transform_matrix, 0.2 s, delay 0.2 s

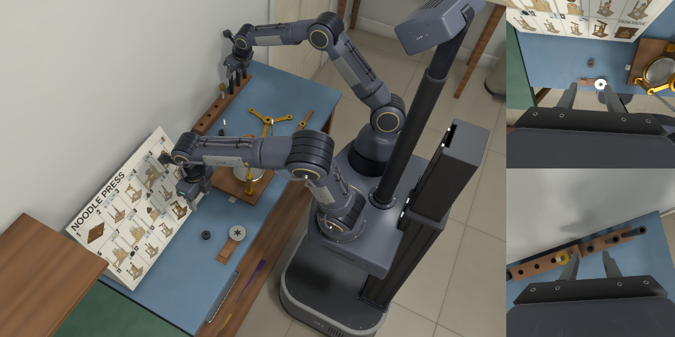R 678 -246 932, 33 -9 -94, -26 -97 0, 44. L 431 363 1034, -1 0 -100, -1 -100 0, 51. Base. Camera -28 857 2077, 29 -51 -81, -87 -48 -1
right matrix: 0.908 -0.256 0.331 0.678 -0.239 -0.967 -0.091 -0.246 0.344 0.004 -0.939 0.932; gripper: 0.044
left matrix: 1.000 -0.005 -0.006 0.431 -0.005 -1.000 0.001 0.363 -0.006 -0.001 -1.000 1.034; gripper: 0.051
base: 0.000 0.000 0.000

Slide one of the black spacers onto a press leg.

right matrix: 0.908 -0.256 0.331 0.684 -0.239 -0.967 -0.091 -0.247 0.344 0.004 -0.939 0.916
left matrix: 1.000 -0.005 -0.006 0.431 -0.005 -1.000 0.000 0.363 -0.006 0.000 -1.000 1.034
